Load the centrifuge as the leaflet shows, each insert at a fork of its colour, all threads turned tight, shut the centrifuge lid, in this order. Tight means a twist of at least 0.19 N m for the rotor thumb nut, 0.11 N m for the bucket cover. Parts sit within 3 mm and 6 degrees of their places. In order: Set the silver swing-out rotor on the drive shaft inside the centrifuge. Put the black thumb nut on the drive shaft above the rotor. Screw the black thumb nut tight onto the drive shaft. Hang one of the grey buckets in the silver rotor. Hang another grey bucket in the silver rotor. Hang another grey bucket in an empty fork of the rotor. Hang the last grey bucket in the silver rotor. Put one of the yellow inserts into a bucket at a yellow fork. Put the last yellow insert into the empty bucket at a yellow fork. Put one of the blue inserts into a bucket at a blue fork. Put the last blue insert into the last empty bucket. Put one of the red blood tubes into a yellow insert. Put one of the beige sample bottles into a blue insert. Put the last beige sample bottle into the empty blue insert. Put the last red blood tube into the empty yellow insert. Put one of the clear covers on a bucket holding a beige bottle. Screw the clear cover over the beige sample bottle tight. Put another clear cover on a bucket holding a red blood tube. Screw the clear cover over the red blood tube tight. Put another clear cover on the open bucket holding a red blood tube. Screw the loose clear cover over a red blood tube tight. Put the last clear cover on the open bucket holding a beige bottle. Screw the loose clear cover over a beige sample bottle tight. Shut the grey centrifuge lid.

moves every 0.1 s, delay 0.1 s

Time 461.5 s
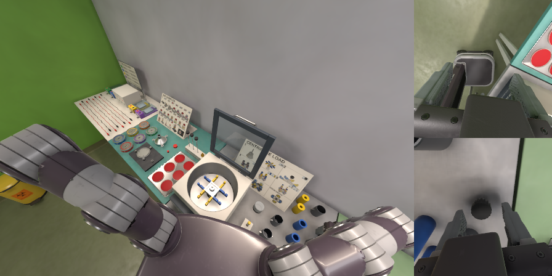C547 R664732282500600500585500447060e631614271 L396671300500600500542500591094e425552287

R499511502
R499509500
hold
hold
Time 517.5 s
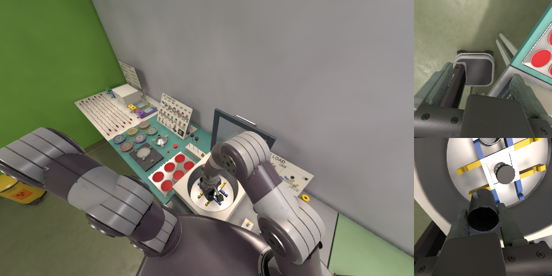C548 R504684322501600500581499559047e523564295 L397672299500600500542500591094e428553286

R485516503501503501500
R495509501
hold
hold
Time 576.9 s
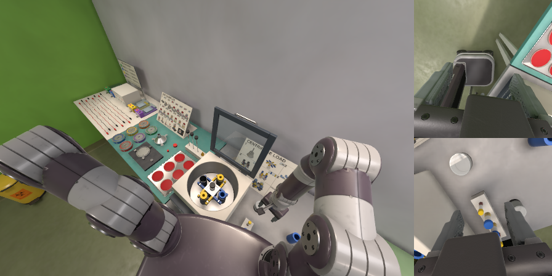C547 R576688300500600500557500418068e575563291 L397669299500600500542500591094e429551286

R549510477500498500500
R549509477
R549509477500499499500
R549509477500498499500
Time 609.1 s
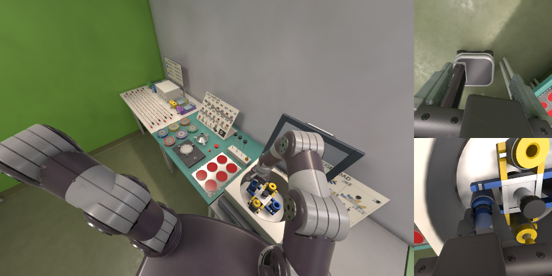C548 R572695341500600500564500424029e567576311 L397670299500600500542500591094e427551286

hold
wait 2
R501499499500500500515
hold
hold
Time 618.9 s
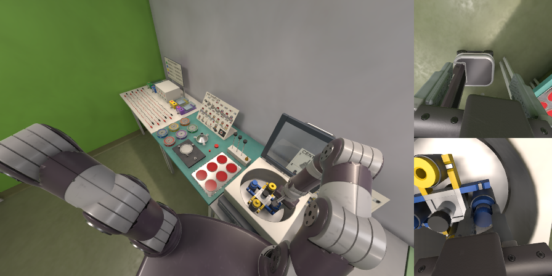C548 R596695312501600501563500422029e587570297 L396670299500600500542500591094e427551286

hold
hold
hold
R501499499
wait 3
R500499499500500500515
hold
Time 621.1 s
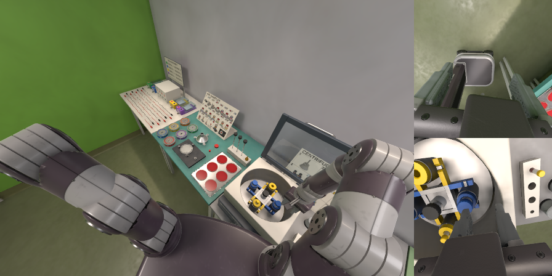C548 R604683303500600500562500422040e590560285 L397670299500600500542500591094e427551286

R535510459
R533520462499501500500
R529532468
R523542474
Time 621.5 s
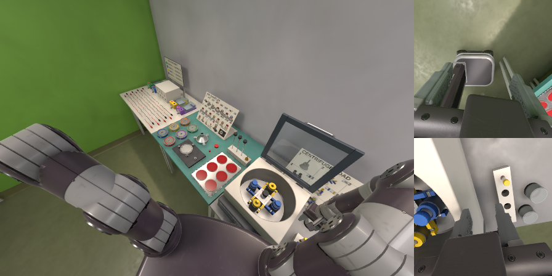C547 R619687286499600501561501421040e602563275 L396670300500600500542500591094e427551287

R518546480
R513544485
R507534491500501499500
R502523496
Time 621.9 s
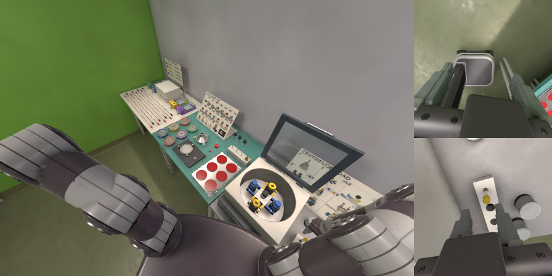C547 R628706277499600500561500421040e616580271 L396669300500600500542500591094e426551287

R500512499
hold
hold
hold
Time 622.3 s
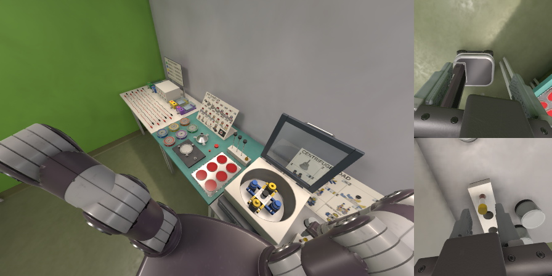C547 R628712276500600500561500420040e618586272 L396669300500600500542500591094e426551287

hold
R500503499
R500508499
R499512500e498512499 Le499500500
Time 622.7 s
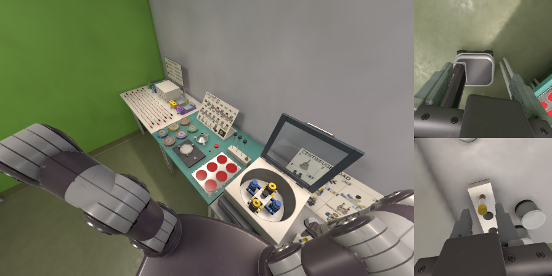C547 R628713276500600500561500420040e618587272 L396670300500600500542500591094e427551287

R499513500e495513499 Le498500500
R499510500500500499500e497511499 Le498500500
R500506500e498507500 Le498500500
R500503500
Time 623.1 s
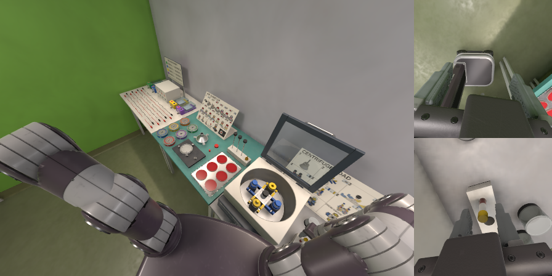C547 R628718276500600500561500420040e618592271 L396669300500600500542500591094e426550287

hold
hold
R500499500500500500471
hold
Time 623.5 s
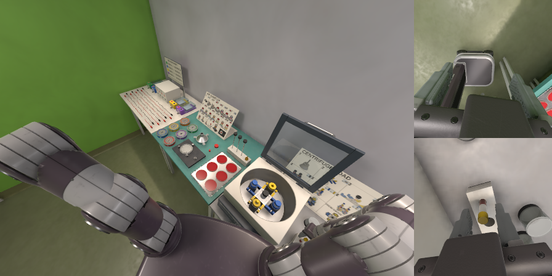C547 R628718276500600500561500420035e617593271 L396669300500600500542500591094e426550287

hold
hold
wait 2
R500492500
R500483500
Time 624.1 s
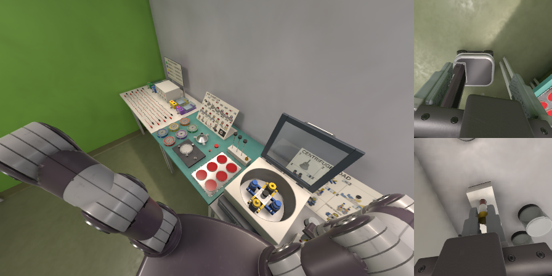C547 R628718276500600500561500420015e617593271 L396669300500600500542500591094e426550287

R500475499
R499469500
R498461505
R497455511
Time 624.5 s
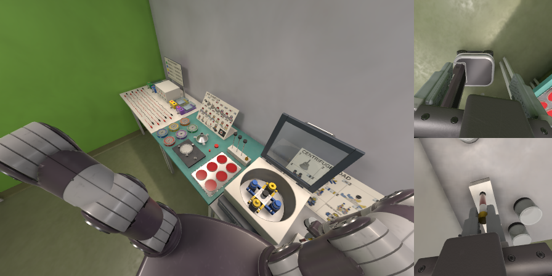C547 R628706276501600500561499420015e614583270 L396669300500600500542500591094e426550287

R495452517
R493452521
R492453524500501501500
R492454527
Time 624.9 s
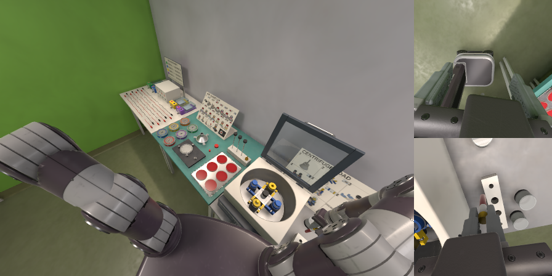C547 R626685284501600500560499420015e603566271 L396669300500600500542500591094e426550287

R490457530
R487463534500501501500
R482474540
R478485544
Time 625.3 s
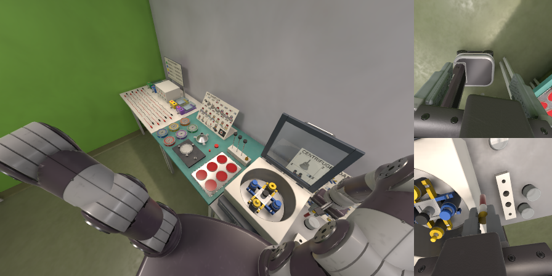C547 R620668298501600500559499419015e590554273 L396669300500600500542500591094e426550287

R476495546
R476503547501501501500
R475508547
R475511546
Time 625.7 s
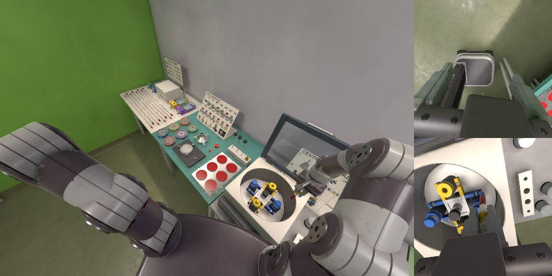C547 R610666318501600499558499419015e584555282 L397669299500600500542500591094e426550287

R476512543
R478513538501501500500
R485514526
R492514514
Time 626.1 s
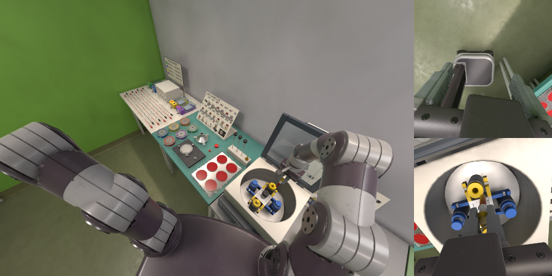C548 R600672335501600499557499418015e580561294 L397669299500600500542500591094e426550286

R497509505
hold
hold
hold
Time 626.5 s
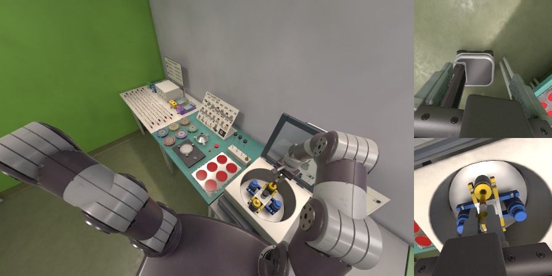C548 R598675338500600500558500418015e580565297 L396669299500600500542500591094e426550287

R501504500
R502508500
R503510500
R502512499
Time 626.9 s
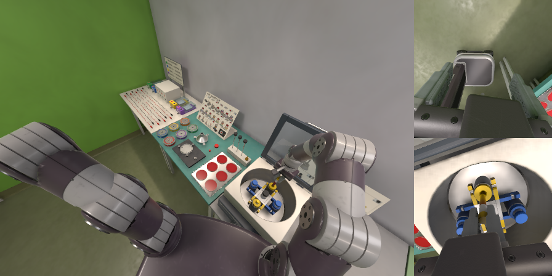C548 R599677338500600500558500418015e580566298 L397669299500600500542500591094e426550287

R500514498
R500516499
R500519499
R501520499
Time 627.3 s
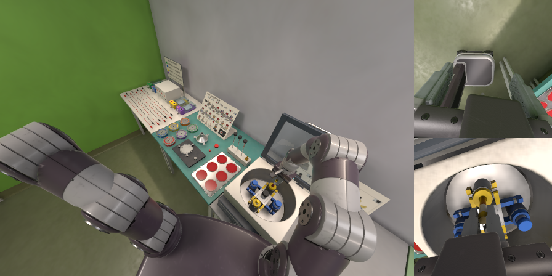C548 R599684338500600500558500418015e582570301 L397669299500600500542500591094e426550287

R500520499
R500518499
R500513499
R501509499
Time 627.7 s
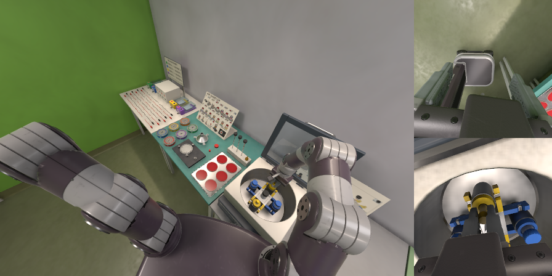C548 R599693338500600500558500418015e583577304 L396669299500600500542500591094e426550286

R500504499
hold
hold
hold
R501499499500500500515
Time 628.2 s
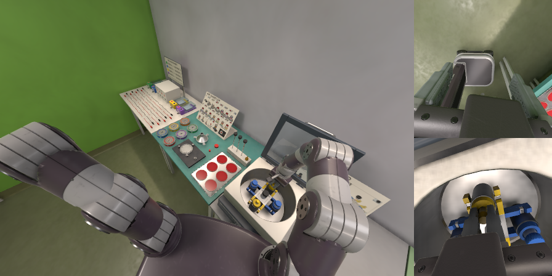C548 R599695338500600500558500418015e583579305 L397669299500600500542500591094e426550287

hold
hold
hold
hold
hold
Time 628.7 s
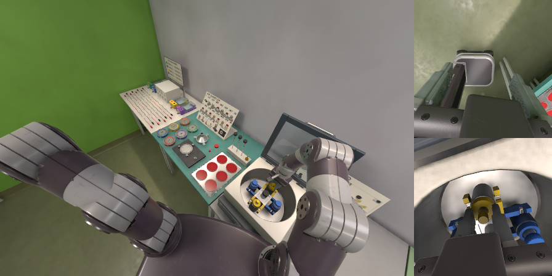C548 R599695338500600500558500418030e584579305 L396669299500600500542500591094e426550287

hold
hold
R500491499
R500483498
R502481494500499500500
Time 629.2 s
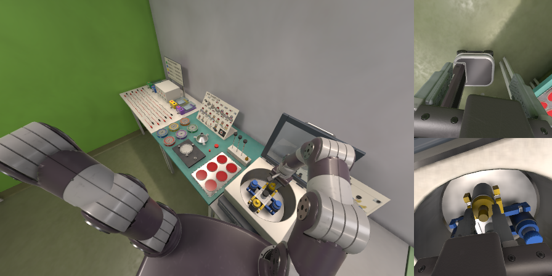C548 R599692338500600500558500418030e583577304 L396669299500600500542500591094e426550286

R505482487500498500540
R510485473500496501540
R515489460500495501537
R519493451500494500500
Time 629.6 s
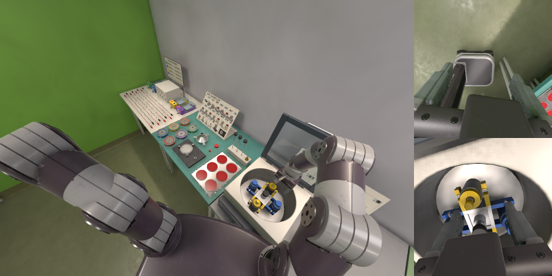C548 R602685330500600500561500421078e584570299 L397669299500600500542500591094e426550286

R520494447500493500500
R520495446499492500500
R520496447499492500500
R520497447499493500500
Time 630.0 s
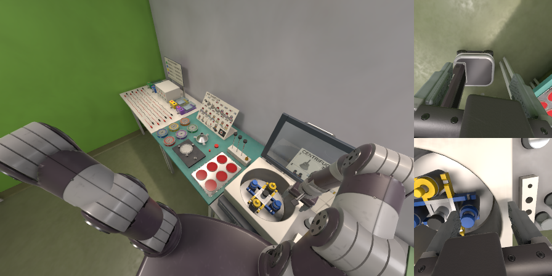C547 R611683307500600501569501428078e590564286 L396669300500600500542500591094e426550287

R520500447499493500500
R518506447499492499500
R517513448499492499500
R515522451499493500500
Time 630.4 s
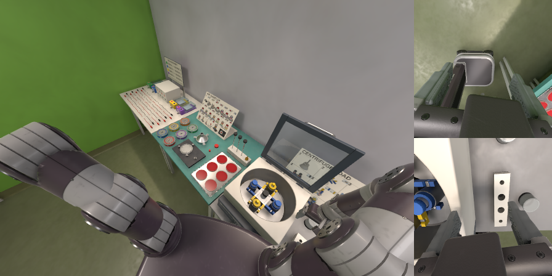C547 R619684285500600501577501436078e597562273 L396669300500600500542500591094e426550287

R513529454499493500500
R511533456499493499500
R511535457499493499500
R510537458500493500500e523534470 Le499500500
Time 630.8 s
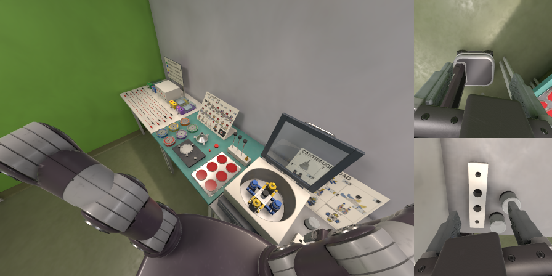C547 R625697265500600500583500445078e609571262 L396669300500600500542500591094e426550287

R510538459500493500500
R509537463500494499500
R507535468500495499500
R505528479
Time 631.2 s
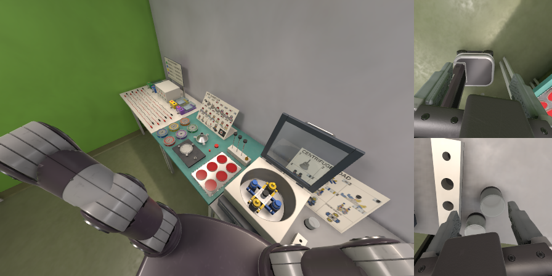C547 R628714248500600500588500453078e619586250 L396669300500600500542500591094e426550287

R504520490500498500500
R503510497
R501503499
R500500500e479503501
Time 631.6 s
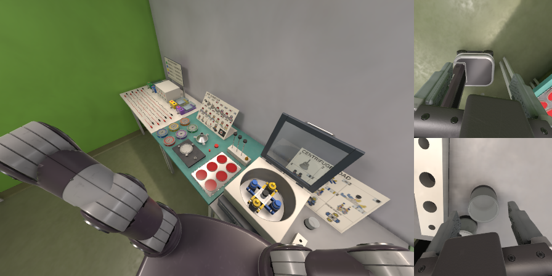C547 R630721244499600500590501456078e622595244 L396669300500600500542500591094e426550287

Re480503501
hold
hold
R500504500
R500509500
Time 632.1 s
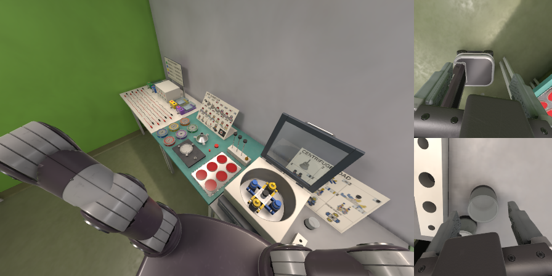C547 R630721244500600500590500455078e622595244 L396669300500600500542500591094e426550287

R500514500500500499500e495515500 Le499500500
R500516500e493517501 Le498500500
R500513500
R499509500
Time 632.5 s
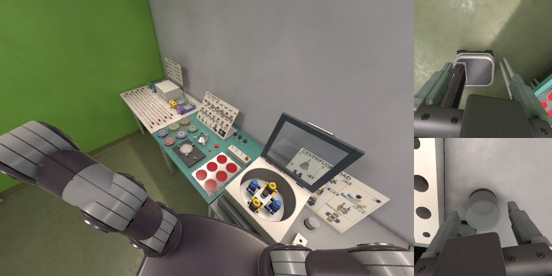C547 R630727244500600500590500455078e620601244 L396669300500600500542500591094e425550287

R500504500
hold
hold
R500499501500500500472
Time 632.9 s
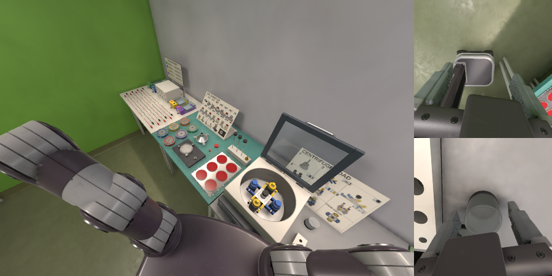C547 R630729244500600500589500455078e621603244 L396669300500600500542500591094e425550287

hold
R500500500
hold
hold
R500500500500500500496
